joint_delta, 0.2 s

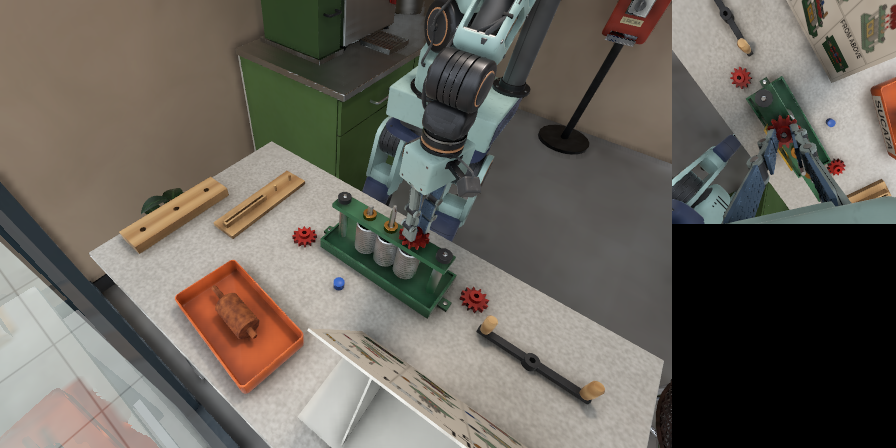R joints -59 28 -44 122 29 41 104, 404 149 176, 0 0 -100, 95 -32 0, 23. Torso joints 437. Base. Camera 857 280 671, -55 -38 -75, -60 80 2

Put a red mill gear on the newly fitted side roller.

R501502502500502498498478
